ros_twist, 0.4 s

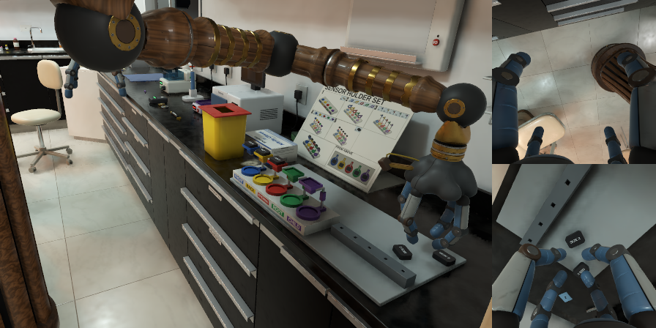R 431 -767 80, 0 0 -100, 77 -64 0, 47, tips 0 -33 179, 33 0 179, 0 33 179, -33 0 179. L 508 265 264, 0 0 -100, 0 -100 0, 195, tips 0 110 179, 110 0 179, 0 -110 179, -110 0 179. Base. Camera -336 -696 506, 83 40 -39, 45 -89 4

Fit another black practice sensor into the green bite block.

right_twist: {linear: {x: -0.001, y: 0.017, z: 0.005}, angular: {x: 0.01, y: 0.01, z: -0.11}}
right_gripper: {position: 0.047}
right_thumb: {thumb_x: 0.000, thumb_y: 0.000, thumb_z: 0.000}
right_index: {index_x: 0.000, index_y: 0.000, index_z: 0.000}
right_middle: {middle_x: 0.000, middle_y: 0.000, middle_z: 0.000}
right_ring: {ring_x: 0.000, ring_y: 0.000, ring_z: 0.000}
left_twist: {linear: {x: 0.000, y: 0.000, z: 0.000}, angular: {x: 0.00, y: 0.00, z: 0.00}}
left_gripper: {position: 0.195}
left_thumb: {thumb_x: 0.000, thumb_y: 0.000, thumb_z: 0.000}
left_index: {index_x: 0.000, index_y: 0.000, index_z: 0.000}
left_middle: {middle_x: 0.000, middle_y: 0.000, middle_z: 0.000}
left_ring: {ring_x: 0.000, ring_y: 0.000, ring_z: 0.000}
cmd_vel: {linear: {x: 0.000, y: 0.000}, angular: {z: 0.000}}
